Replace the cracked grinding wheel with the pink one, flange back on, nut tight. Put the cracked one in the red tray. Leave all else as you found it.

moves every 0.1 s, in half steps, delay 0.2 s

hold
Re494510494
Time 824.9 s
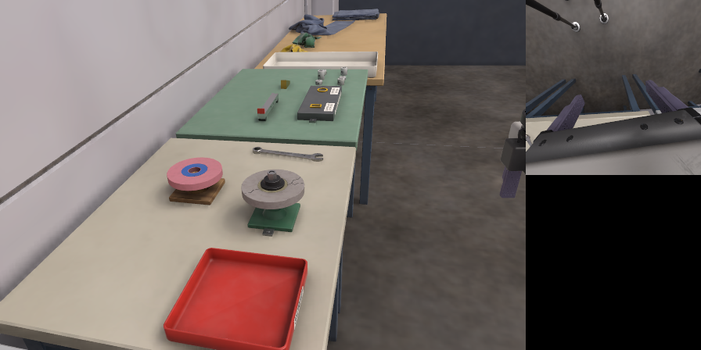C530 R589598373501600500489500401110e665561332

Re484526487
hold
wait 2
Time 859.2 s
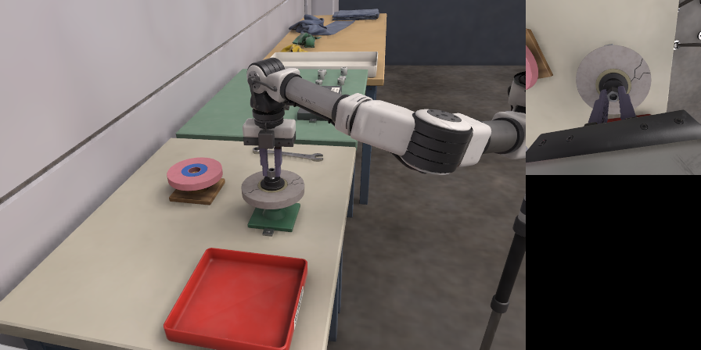C530 R497623460500600499599500490018e563577400

R501500498502382501500
R501500498502382501500
R501500498502382501500
R501500498502382501500
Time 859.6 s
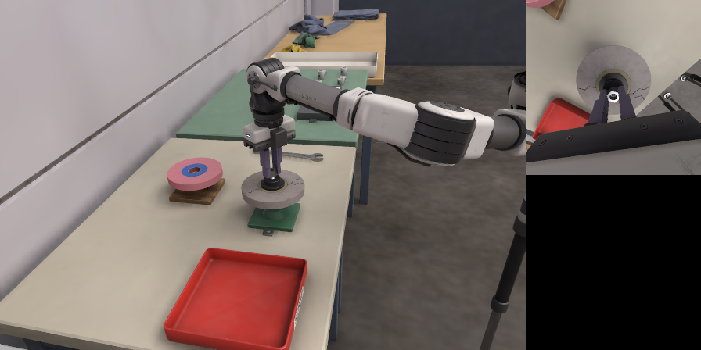C530 R497623460500600500575500566018e564573400

R501500498502382501500
R500500500503382499500
R500500500503382499500
R500500500503382499500e502496501
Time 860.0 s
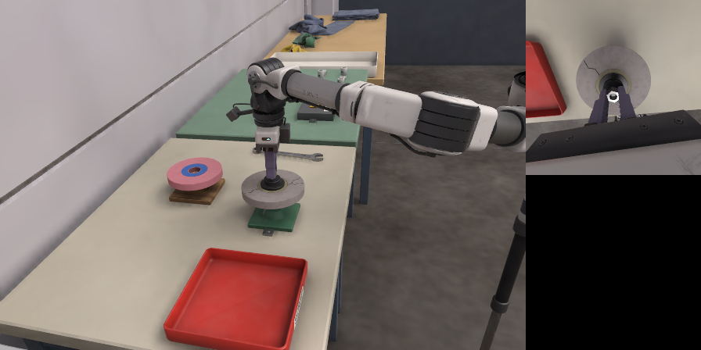C530 R496623460500600500503500600018e565569401

R500500500503382499500
R500500500503382499500e502502497
R500500500503382499500e498508496
R500500500503408499500
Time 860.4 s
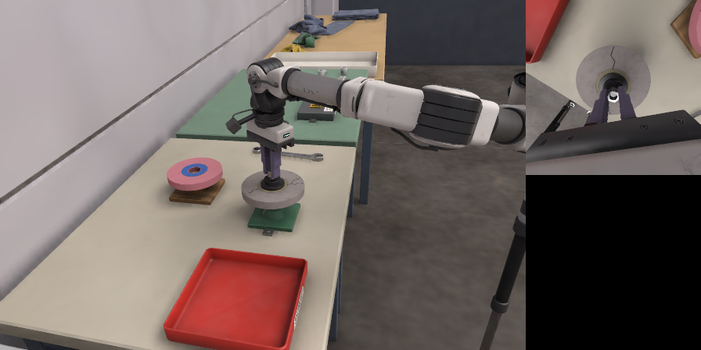C530 R497623460500600499422500563018e566566402

R500496500500450500500
R502494501
R500494500
R500496500
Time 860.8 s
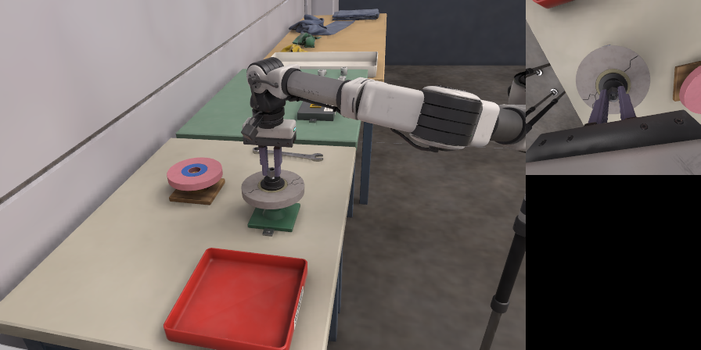C530 R497622460500600500403500525018e565567401

hold
hold
hold
R500490500
R501480506
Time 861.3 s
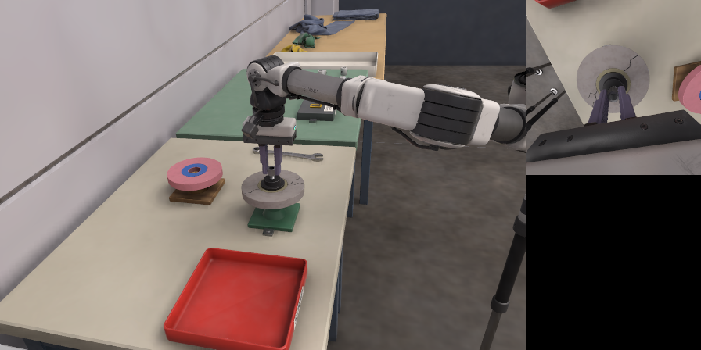C530 R497622460500600500403500525018e566566401

R506470530
R510468562
R513486590
R514514603
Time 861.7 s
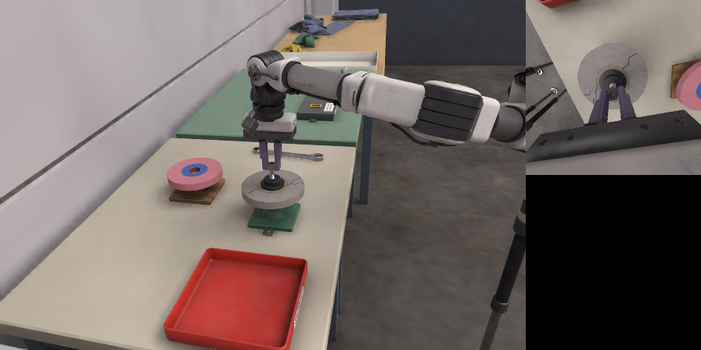C530 R497618462500600500403500525018e565565403

R515542601
R514562591
R511578577
R510592562e470548531
